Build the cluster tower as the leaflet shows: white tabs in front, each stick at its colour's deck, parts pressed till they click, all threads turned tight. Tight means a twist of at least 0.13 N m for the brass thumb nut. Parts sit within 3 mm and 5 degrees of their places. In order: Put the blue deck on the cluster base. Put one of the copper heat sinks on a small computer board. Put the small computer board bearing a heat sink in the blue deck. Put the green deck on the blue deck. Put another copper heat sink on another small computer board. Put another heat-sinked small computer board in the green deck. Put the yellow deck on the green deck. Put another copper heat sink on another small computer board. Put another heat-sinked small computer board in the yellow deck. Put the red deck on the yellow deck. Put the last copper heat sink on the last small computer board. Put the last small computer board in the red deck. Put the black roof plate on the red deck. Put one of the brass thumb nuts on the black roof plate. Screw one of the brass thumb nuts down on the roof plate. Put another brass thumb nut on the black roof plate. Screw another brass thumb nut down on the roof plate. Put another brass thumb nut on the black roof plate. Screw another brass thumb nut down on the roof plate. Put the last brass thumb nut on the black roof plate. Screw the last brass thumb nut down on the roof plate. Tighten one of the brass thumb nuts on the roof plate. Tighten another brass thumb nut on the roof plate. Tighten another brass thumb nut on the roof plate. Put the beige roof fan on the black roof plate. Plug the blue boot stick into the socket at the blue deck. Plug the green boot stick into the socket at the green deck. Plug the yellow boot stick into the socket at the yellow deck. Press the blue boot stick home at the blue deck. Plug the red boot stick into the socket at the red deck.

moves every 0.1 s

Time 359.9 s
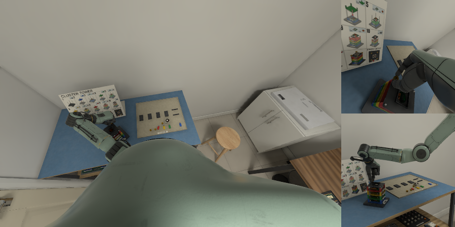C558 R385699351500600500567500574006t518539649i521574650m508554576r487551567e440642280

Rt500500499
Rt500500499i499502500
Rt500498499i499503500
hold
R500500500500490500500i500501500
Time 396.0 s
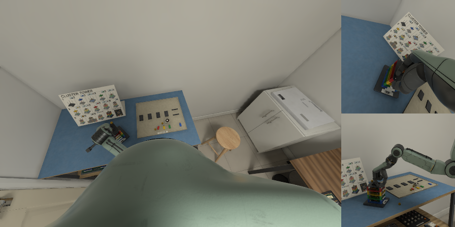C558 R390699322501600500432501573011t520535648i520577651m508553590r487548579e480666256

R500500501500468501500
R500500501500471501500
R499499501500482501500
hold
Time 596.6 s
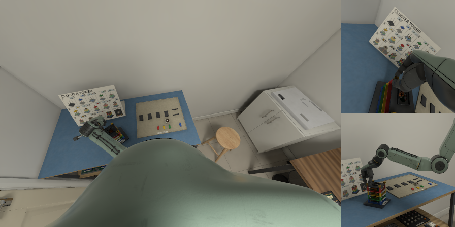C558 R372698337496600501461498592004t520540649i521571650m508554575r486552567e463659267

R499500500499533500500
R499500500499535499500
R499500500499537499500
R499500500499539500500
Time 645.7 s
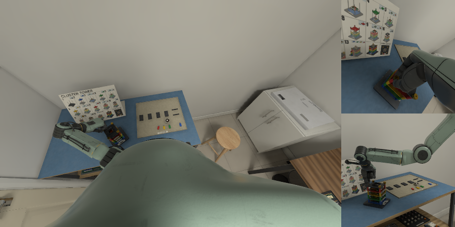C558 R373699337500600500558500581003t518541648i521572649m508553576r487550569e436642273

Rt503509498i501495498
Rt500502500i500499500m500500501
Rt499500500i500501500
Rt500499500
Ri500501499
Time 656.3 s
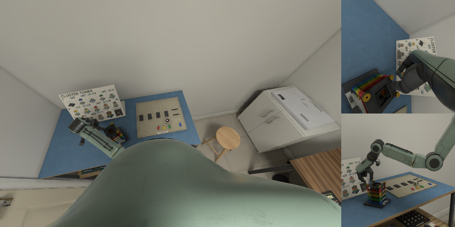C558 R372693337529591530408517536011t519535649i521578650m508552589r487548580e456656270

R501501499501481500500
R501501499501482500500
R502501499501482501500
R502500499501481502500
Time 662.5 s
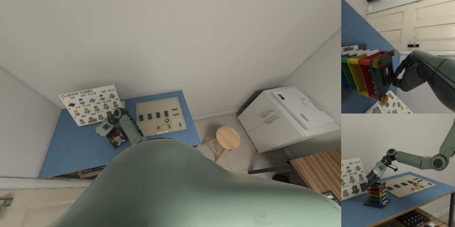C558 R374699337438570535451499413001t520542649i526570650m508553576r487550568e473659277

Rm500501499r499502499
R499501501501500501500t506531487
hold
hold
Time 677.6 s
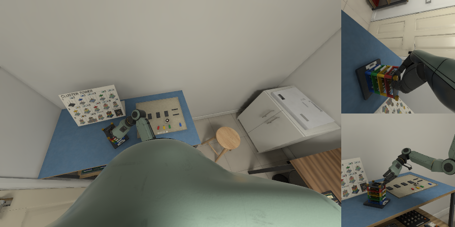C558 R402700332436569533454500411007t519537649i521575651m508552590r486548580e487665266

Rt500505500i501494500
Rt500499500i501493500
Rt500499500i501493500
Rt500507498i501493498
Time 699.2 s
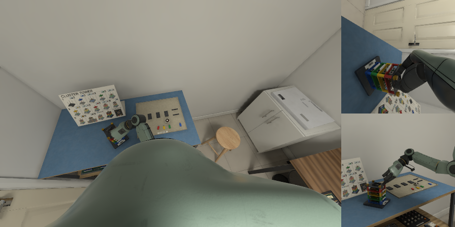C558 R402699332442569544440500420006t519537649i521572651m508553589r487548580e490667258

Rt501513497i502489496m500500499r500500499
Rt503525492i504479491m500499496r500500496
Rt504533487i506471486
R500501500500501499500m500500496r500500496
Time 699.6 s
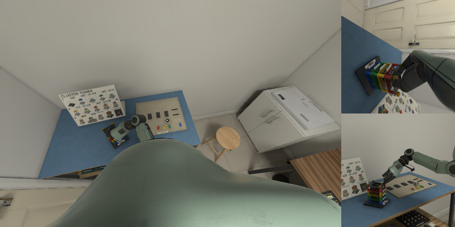C558 R402700332442569544439500420002t520540648i521570650m508552586r487548576e490667258

R499501499500507499500t503531488m500500496r500500497
R499501498500513500500m500500496r500500497
R498501498500516500500m500500496r500501497
R498501498500517500500
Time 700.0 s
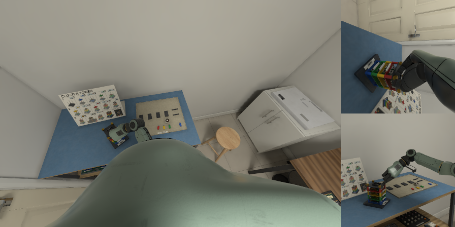C558 R402700332452570554425500434002t519540649i521569650m508553581r487549572e493667253

R498501498500517500500t504531488m500500496r500501497
R498501498500516500500
R498501498501516500500m500501497r500501497
R498501499501515500500
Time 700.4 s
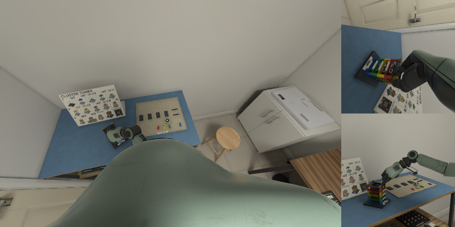C558 R401700332467570564411500454003t519540649i521569650m508553577r487550569e497668246

R499500499501509500500
Rm500501499r500501499
R500500500500500500500
hold
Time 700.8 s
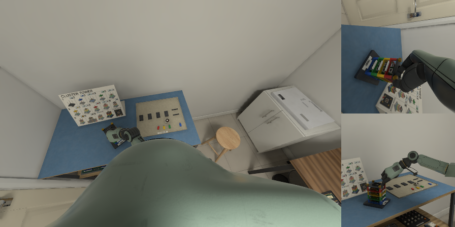C558 R401700332470569565409500458003t519540649i521569650m508554576r487551568e498668244

Rt504524492i504479492
Rt501508498i501493498
Rt500499500i500501500
R500501499
hold
Rt500500499i500501500
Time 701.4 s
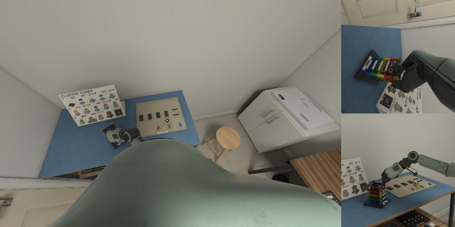C558 R401700332470569565409500458007t519537649i521571650m508554576r487551568e498668244

Rt500498500i500503500
Rt500495500i499507500m500500502r500499504
Ri499507500m500497505r500499506
Rt501499500i499507500m500496507r500499506
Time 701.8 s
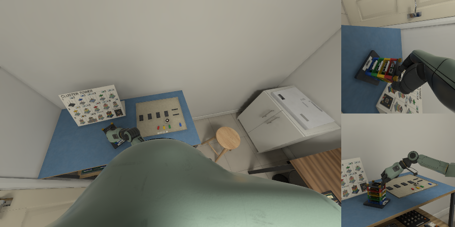C558 R401700331470569565409500458013t519533649i521578650m509552580r487550572e498668244

Rm499500506r500499506
Ri500503500m499500505r500499506
Rt500501500m500499504r500499505
Ri500499500m500499504
hold
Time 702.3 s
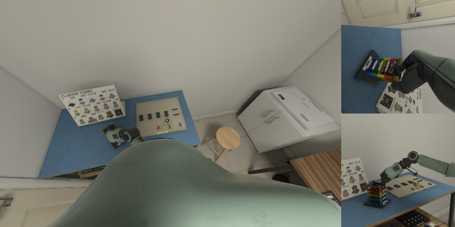C558 R401700331470569565409500458013t519534649i520581650m508551587r487549579e498668244

R500500501500499500500i500498500m500501502
R501500501500494500500i500498500
R502500501500488500500i500498500m500501502
R502500502500485500500i500498500
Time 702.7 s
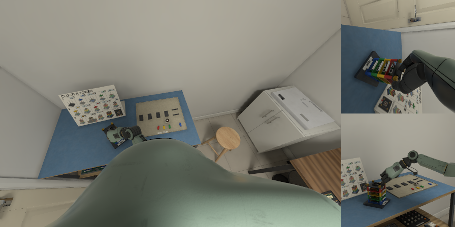C558 R402700332464569562414500450012t519534649i520579650m508552589r487549580e497668246

R502500503500484500500m500501501
R502500503500484500500
R502501502499484500500
R502500502499484499500
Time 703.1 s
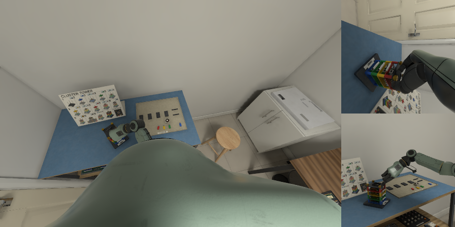C558 R402700332449569552428500430012t519534649i520578650m508552590r487549580e493667253

R501500502500484499500
R501500502500485500500
R501500502499487500500
R501500502499492499500
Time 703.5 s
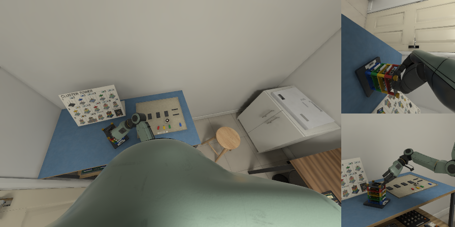C558 R402700332439569539446500416012t519534649i521578650m508552590r487549580e489666261

hold
hold
Rt500502500i500499500
Rt500505500i500495500
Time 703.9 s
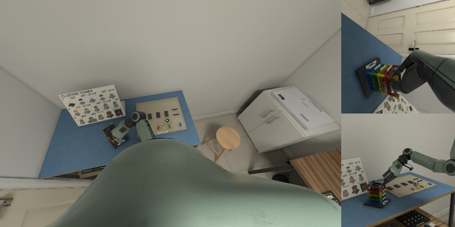C558 R402700332438569537448500415011t519535649i521578650m508552590r487549580e488666263

Rt500505500
Rt500505500i501495500
R500500500t500501500i501495500
Ri501495500
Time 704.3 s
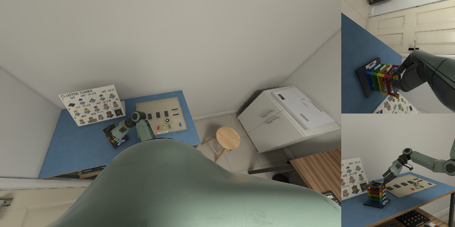C558 R402700332438569537448500415005t520539649i521573651m508552590r487549580e488666263

Rt501507498i501494498
Rt502519494i503484494m500500497r500500497
Rt503529489i505475489m500499496r500500496
Rt502524492i503479492m500500496
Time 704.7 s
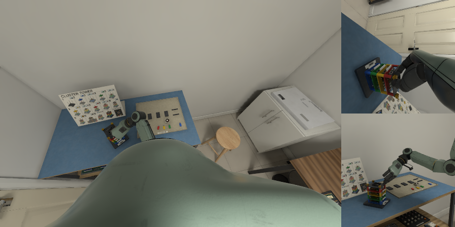C558 R402699332438569537448499415002t521541649i525571650m508552586r487549576e488666263

R501502499500501500500t501524491i502478491m500500496r500500497
R500502498500506500500t501527489i502475489m500500496r500500497
R499500498501512499500t504530488i505473488m500500496r500500497
R499501497501515499500m500500496r500501497
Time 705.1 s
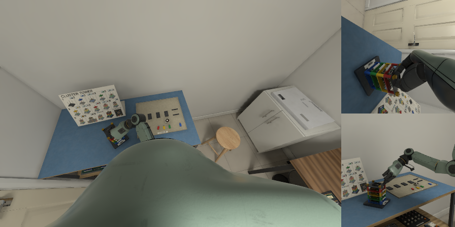C558 R402699332443569545438500422002t521541649i524570650m508552581r487549573e490666259

R499503497500516499500m500500496r500501497
R498502498500516500500m500500496r500501497
R498501498500516500500
R498501498501517500500m500501498r500501497
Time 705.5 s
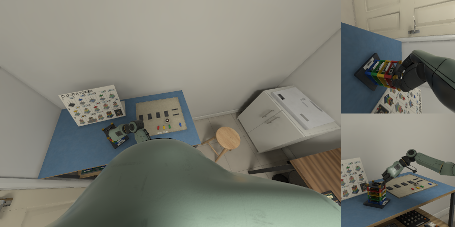C558 R401699332456570556421499439002t520541649i523570650m508552577r487550569e494668251

R497501498501517500500
R498501498500515500500
R498501498500513500500
R498501499501509500500
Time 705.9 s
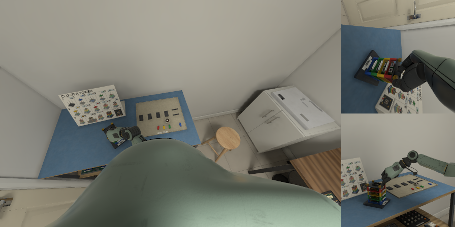C558 R401699332469570565410500457003t520540649i523570650m508553576r487551567e497668245

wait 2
Rt504524491i503480492r500501500
Rt501508498i501493498r500501500
Rt500499500i500501500r500499500
Rr500499500
Ri500501500
Rt500500499i500501500
Rt500498500i500503500
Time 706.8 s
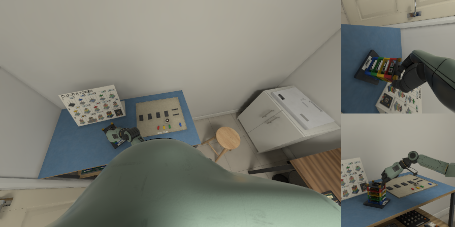C558 R401699332470569566409500459006t520538649i522572650m508553576r487551567e498668244

Rt500495500i499506500m500500502r500499503
Rt500496500i498508500m500500505r500499506
Rt500498500i498508501m500500507r500498509
Ri498506501m500499509r500499507
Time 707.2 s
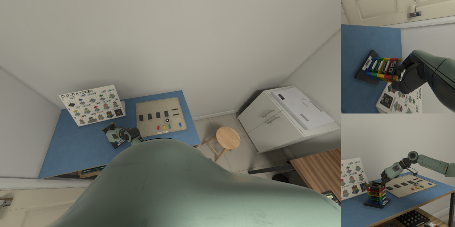C558 R401700332470569566409500458013t519533649i521578650m508553580r487549572e498668244

Rt500501500r500499505
Ri499500500m500499504r500500503
Ri500496500m500500503
Ri501495500
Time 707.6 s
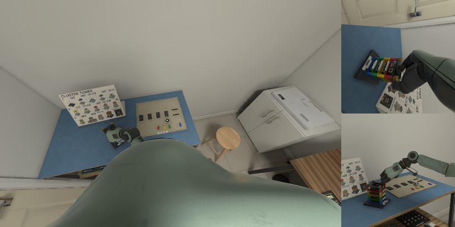C558 R401700332470569566409500458013t519534649i520582650m508552588r487548579e498668244

R500500500500499500500r500500501
R501500500499493500500
R503500500499487500500
R504500501500485500500
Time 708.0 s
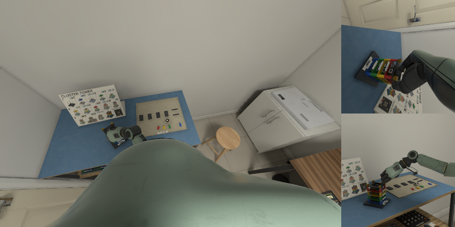C558 R402700332463570562414500449012t519534649i521578650m508552589r487548580e497668246

R503500502500485500500
R502500502500484499500
R501501502500484499500
R501500502499484500500
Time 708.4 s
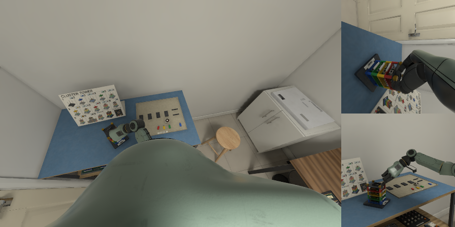C558 R402700332450569552428500430012t519534649i521578650m508552589r487548580e493667252

R502500503499484500500
R502500503500485500500
R501500502500486499500
R500500501499492499500
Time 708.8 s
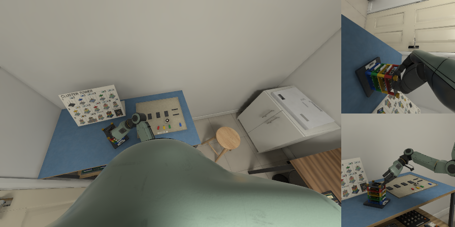C558 R402699332439569539446500416012t519534649i521578650m508552589r487548580e489666261

hold
R500500499500500500500
Rt500502500i500497500
R501500500t500505500i500494500
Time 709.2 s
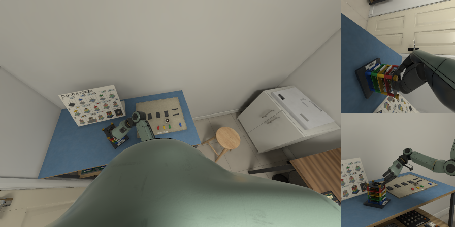C558 R402699332438569537448500415011t519535649i521577651m508552589r487548580e489666263

Rt500505500i500493500
Rt500505500i501493500
Rt500501500i500497500
Rt501511497i502488496m500500499r500500498
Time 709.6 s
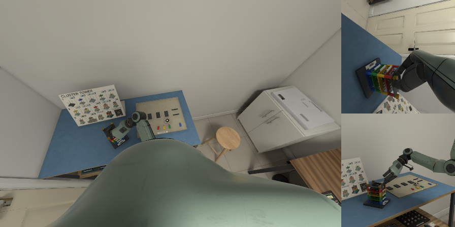C558 R402699332438569537448499415005t519538649i521572651m508552589r487548580e489666262

Rt502522492i504477491m500500496r500500496
Rt504530488i506470486
R500500500500501500500t502523491i504477490m500500496r500500496
R499500499500506500500t501516495i503484494m500500496r500500497
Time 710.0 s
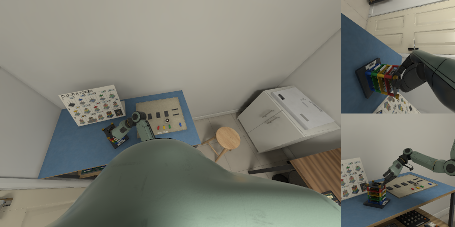C558 R402700332438569537448499415002t520540648i521570650m508552585r487548576e489666262

R499500498500512499500t501512496i502487495m500500496r500500497
R499500498500515499500t501513496m500500496r500501497
R498501498500516500500t502515496i503485495m500500496r500501497
R498500498501516501500t502518494i503483494m500500496r500501497
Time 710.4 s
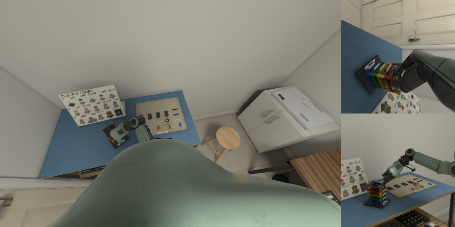C558 R402700332448570549431500428003t519539648i521570650m508552580r487549571e492667255

R498500498501516500500t502521493i503480493m500500497r500501497
R498501499500516500500t503524491i504477491m500501498
R498500499500516500500t503527490i505475489m500501498r500501498
R498501498501515500500t503529488i505472487r500502499
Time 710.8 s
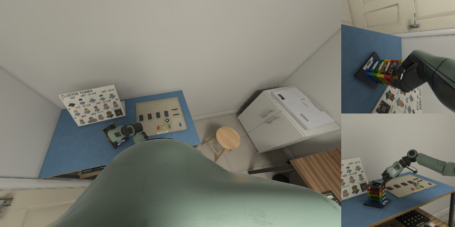C558 R401699332461570560416500446003t521540648i525570650m509553577r487550568e496668247

R499503498500514500500m500501499
R500504498500508500500t503530488
Ri503473488
hold
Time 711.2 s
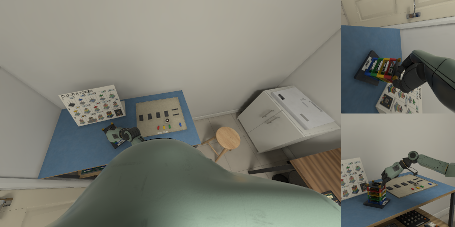C558 R401699332469570565409499458003t518539648i523569650m508554576r487552568e498668244

R500501500500500499500
R500500500t506527490i505476490
Rt505520494i503483494m500500499r500500499
Rt502512496i498489496
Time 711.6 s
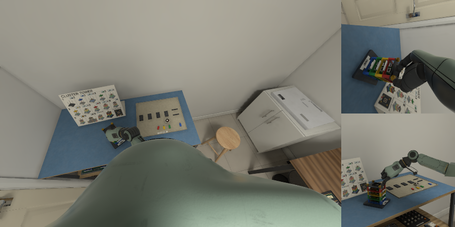C558 R401698332469569565409499458000t518550645i531566650m509554575r487552567e498668245

Rt501494502i492499499m500500499
R502504502t504489503i498503500m500500501r500500501
Rt504490503
Rt504490503i499502500
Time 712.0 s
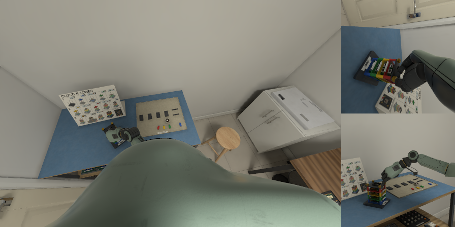C558 R401699332469569565409500458000t514547646i523570650m509554575r487552568e498668244

Rt504490502i499502500
Rt505489502i499503500
Rt505491501i499506500m500499503r500498503
R500500500t503495501i499506500m500499504r500498506
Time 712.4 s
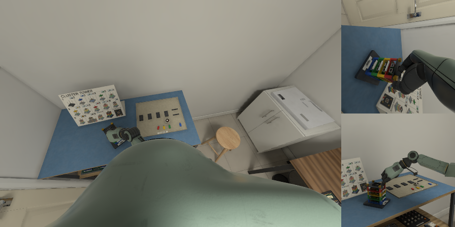C558 R402700332470570565409500458011t519534648i521574650m509554576r487552569e498668244

Rt501500501i499506501m499499509r500499506
Ri499503500m499500506r500499507
Ri500499500m500500503r500499505
Rm500500503r500498504
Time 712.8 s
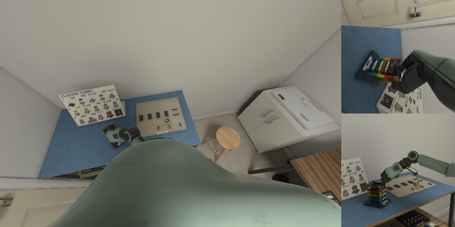C558 R402700332470570565409500458014t520534649i520580650m508553584r487549577e498668244

Rr500499502
hold
R500500500500499500500m500500503r500500501
R501500500500493500500
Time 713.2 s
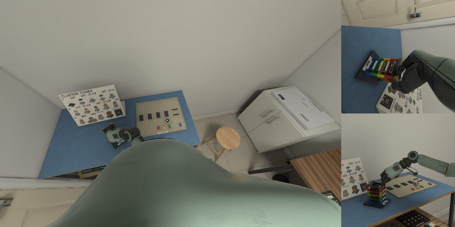C558 R402700331468570564410500456012t520534649i521578650m508552588r487548580e498668244

R502500501501485500500
R503500502501482500500m500500501
R503501503500481500500
R503501503499480500500
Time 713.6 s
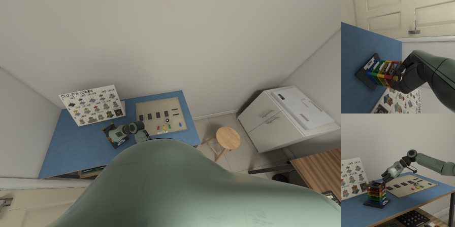C558 R402700332452569554426500433012t520534649i521578650m508552589r487548580e494668249

R502500503499480500500
R502500503500481499500
R502500503500481499500
R501501502499482499500
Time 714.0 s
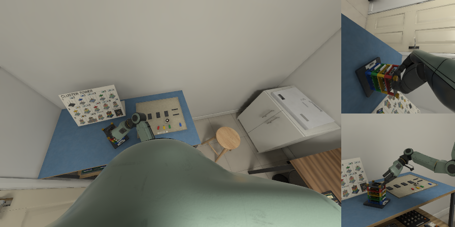C558 R402699332439569540445500416012t520534649i521578650m508552589r487548580e489666261

R501501502499484499500
R501500502500490500500
hold
hold
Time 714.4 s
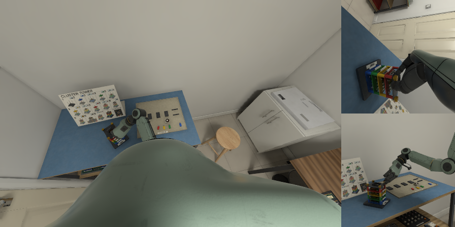C558 R402700332434569530459500409012t520534649i521578650m508552589r487548580e487665267

R500500499t500503500i500499500
Rt499506500i500495500
hold
Rt500506500i501495500
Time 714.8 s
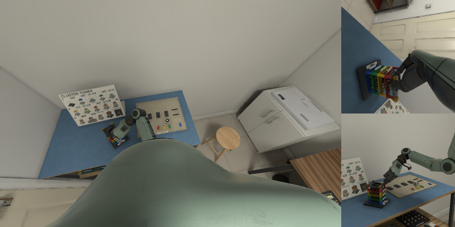C558 R402700332434569530459500409006t519538649i521574650m508552589r487548580e487665267

Rt500500499i500495500
Ri500495500
Rt501508498i501495498
Rt502521494i503485494m500500497r500500497
